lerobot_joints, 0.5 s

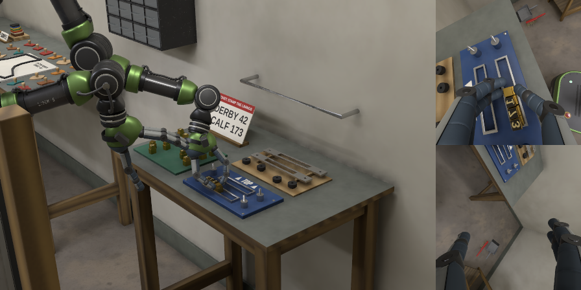R joints 2 -31 135 0 -102 0, 361 -231 229, 67 -2 -74, 74 -2 67, 126, tips 0 -75 146, 12 74 147, -12 74 147. L joints -12 13 59 30 -90 2, 517 21 39, 32 -45 -83, -95 -15 -29, 15, tips 0 17 146, 12 -12 145, -12 -17 147. Torso joints 825. Base. Camera 348 -1615 888, 10 91 -41, 99 -13 -4
{"right_j1.pos": 2.2, "right_j2.pos": -30.7, "right_j3.pos": 134.5, "right_j4.pos": 0.0, "right_j5.pos": -101.6, "right_j6.pos": -0.4, "right_grip.pos": 100, "right_thumb_x.pos": 0.0, "right_thumb_y.pos": -74.9, "right_thumb_z.pos": 145.6, "right_index_x.pos": 11.5, "right_index_y.pos": 73.7, "right_index_z.pos": 146.7, "right_middle_x.pos": -11.5, "right_middle_y.pos": 73.7, "right_middle_z.pos": 146.7, "left_j1.pos": -11.7, "left_j2.pos": 13.4, "left_j3.pos": 59.3, "left_j4.pos": 30.4, "left_j5.pos": -90.4, "left_j6.pos": 1.7, "left_grip.pos": 12, "left_thumb_x.pos": 0.0, "left_thumb_y.pos": 17.4, "left_thumb_z.pos": 146.1, "left_index_x.pos": 11.5, "left_index_y.pos": -11.8, "left_index_z.pos": 145.2, "left_middle_x.pos": -11.5, "left_middle_y.pos": -16.9, "left_middle_z.pos": 147.0, "t1.pos": 824.9, "forward.pos": 0.0, "left.pos": 0.0, "turn_left.pos": 0.0}

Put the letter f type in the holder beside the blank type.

{"right_j1.pos": 2.2, "right_j2.pos": -30.7, "right_j3.pos": 134.5, "right_j4.pos": 0.0, "right_j5.pos": -101.6, "right_j6.pos": -0.4, "right_grip.pos": 100, "right_thumb_x.pos": 0.0, "right_thumb_y.pos": -74.8, "right_thumb_z.pos": 145.6, "right_index_x.pos": 11.5, "right_index_y.pos": 73.6, "right_index_z.pos": 146.8, "right_middle_x.pos": -11.5, "right_middle_y.pos": 73.6, "right_middle_z.pos": 146.8, "left_j1.pos": -11.7, "left_j2.pos": 12.8, "left_j3.pos": 63.0, "left_j4.pos": 29.8, "left_j5.pos": -93.8, "left_j6.pos": 2.3, "left_grip.pos": 14, "left_thumb_x.pos": 0.0, "left_thumb_y.pos": 17.8, "left_thumb_z.pos": 145.2, "left_index_x.pos": 11.5, "left_index_y.pos": -15.9, "left_index_z.pos": 146.2, "left_middle_x.pos": -11.5, "left_middle_y.pos": -17.6, "left_middle_z.pos": 147.0, "t1.pos": 824.9, "forward.pos": 0.0, "left.pos": -0.1, "turn_left.pos": 0.0}
